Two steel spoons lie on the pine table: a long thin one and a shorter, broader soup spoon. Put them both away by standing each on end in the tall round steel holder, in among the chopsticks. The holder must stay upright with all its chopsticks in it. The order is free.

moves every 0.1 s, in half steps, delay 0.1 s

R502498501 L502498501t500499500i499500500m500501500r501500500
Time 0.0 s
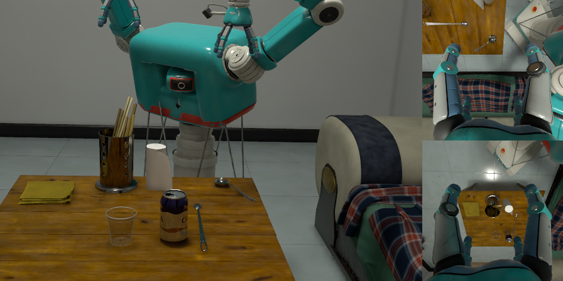C516 R435542697500600501575501434126t500427623i572500623m500572623r428500623e412508762 L520558666500600501425500566126t500573623i573500623m500427623r427500623e585523691

L504510497502498501500t500491500i491500500m500509500r509500500
L506528489504492502500t500488500i488500500m500512500r512500500
L511550479507486504500t500489500i489500500m500511500r511500500
L515568472510482503500t500492500i489500500m500511500r511500500e512514502
L518584467512480504500t500494500i489500500m500511500r511500500e510506507
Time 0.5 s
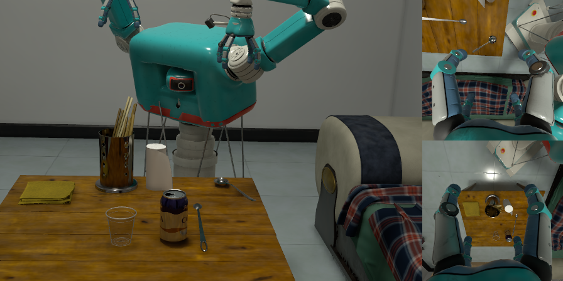C516 R435543696500600501575501434126t500427623i572500623m500572623r428500623e412508762 L522569662498600506419495559106t500560623i559500623m500441623r441500623e588526690

L520594463513476505500t500495500i489500500m500511500r511500500
L521598461512474507500t500495500i489500500m500511500r511500500
L521602461513474505500t500494500i489500500m500511500r511500500
L522602460513474505500t500492500i489500500m500511500r511500500
L522602460512474507500t500492500i488500500m500512500r512500500
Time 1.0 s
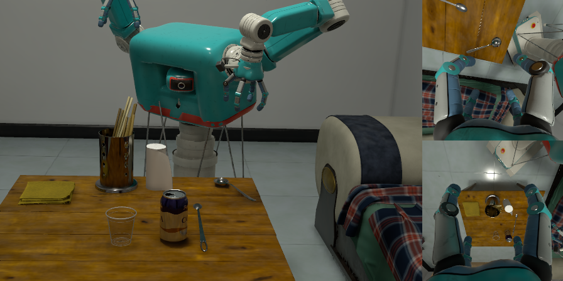C516 R435542696500600501575501434126t500427623i572500623m500572623r428500623e412508762 L528597652490598518408484536080t500550624i543500624m500457624r457500624e588529686

L521602461511476506500t500491500i488500500m500512500r512500500
L517602464512476504500t500492500i488500500m500512500r512500500
L517600468510478503500t500489500i488500500m500512500r512500500
L516592475507482504500t500488500i494500500m500506500r506500500
R501496503 L509576484505490503500t500487500i495500500m500505500r505500500
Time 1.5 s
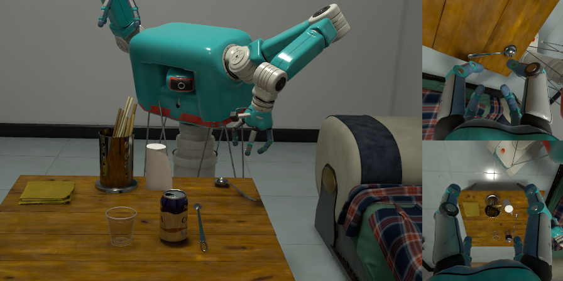C516 R435543696500600501575501434126t500427623i572500623m500572623r428500623e412508762 L532623643482595525404478515053t500538624i529500624m500472624r472500624e586536676

L503560495502496501500t500495499i497500499m500503499r503500499
L502538501t500490496i483500493m500517493r517500493
L502512501t500495500i499500500m500501500r501500500
L500500500t500491498i489500496m500511496r511500496
Lt500485494i482500491m500518491r517500491
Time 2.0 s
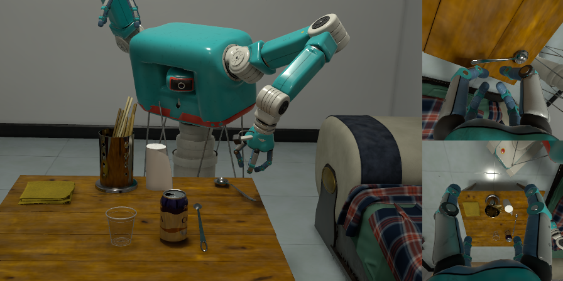C516 R435542697500600501575501434126t500427623i572500623m500572623r428500623e412508762 L533635642481595526403477512030t500524622i519500621m500481621r481500621e585543670

Lt500499500i501500500m500499500r499500500
Lt500505503i511500504m500489504r489500504
L502496501
L502494501t500505502
hold
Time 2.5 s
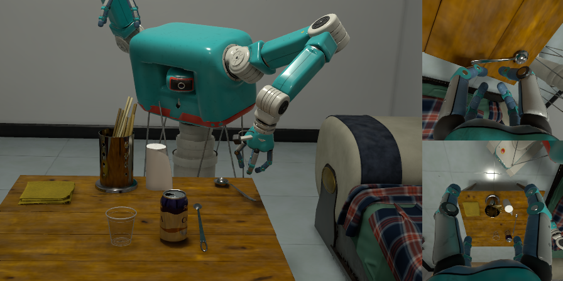C516 R435542697500600501575501434126t500427623i572500623m500572623r428500623e412508762 L533635642481595526403477512032t500523623i522500622m500478622r478500622e585543670

hold
hold
L502500501
L500518500
L500540500
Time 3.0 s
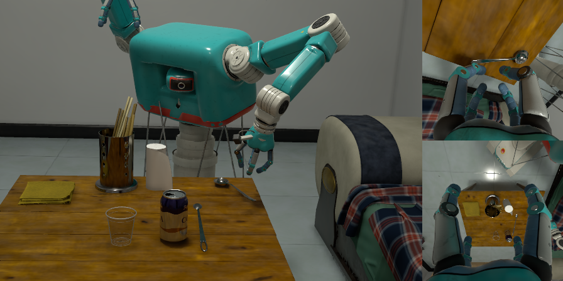C516 R435542697500600501575501434126t500427623i572500623m500572623r428500623e412508762 L533635642481595526403477512036t500525623i524500623m500476623r476500623e585542670

L500558500
L498566499
L499558502
L502542501
L502526501
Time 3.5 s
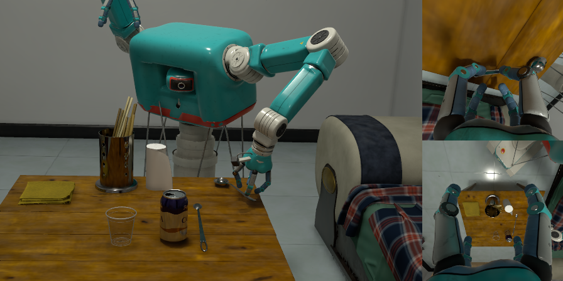C516 R435542697500600501575501434126t500427623i572500623m500572623r428500623e412508762 L533652642481595526403477512036t500525623i524500623m500476623r475500623e584553664

L500516500
L500508500
hold
hold
Lt500496500i497500500m500503500r504500500
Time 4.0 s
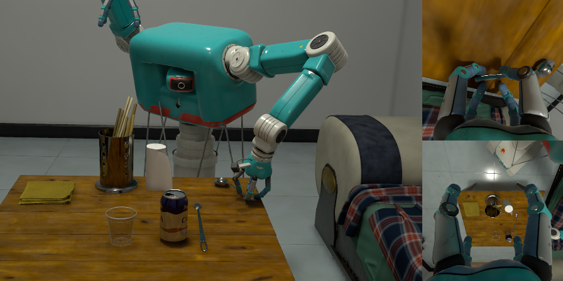C516 R435542697500600501575501434126t500427623i572500623m500572623r428500623e412508762 L533654642481595526403477512035t500525623i524500623m500476623r475500623e584555663

Lt500495500i496500500r505500500
Lt500495500m500504501
Lt500495500i496500501m500503501r505500500
Lt500495500i496500501m500503501r505500500
Lt500495500i496500500m500504500r505500500
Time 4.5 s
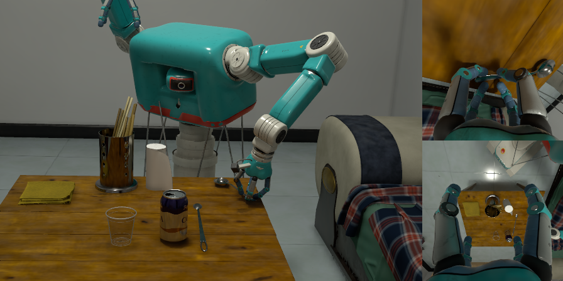C516 R435542697500600501575501434126t500427623i572500623m500572623r428500623e412508762 L533654642481595526403477512024t500518623i519500623m500481623r481500623e584555663

Lt500495500i495500500m500505500r505500500
Lt500495500i495500500m500505500r505500500
Lt500495500i495500500m500504500r505500500
Lt500495500i495500500m500505500r505500500
Lt500495500i495500500m500505500r505500500
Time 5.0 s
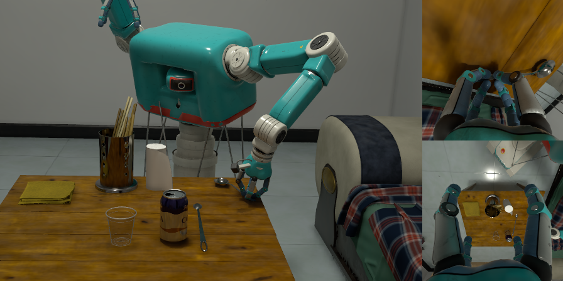C516 R435542697500600501575501434126t500427623i572500623m500572623r428500623e412508762 L533655642481595526403477512010t500510623i512500623m500487623r488500623e584555663

Lt500495500i495500500m500505500r506500500
Lt500495500i494500500m500506500r506500500
Lt500495500i493500499m500507499r506500500
L499498502t500498499i495500498m500505498r504500498
L499490502t500496497i492500495m500508495r507500495
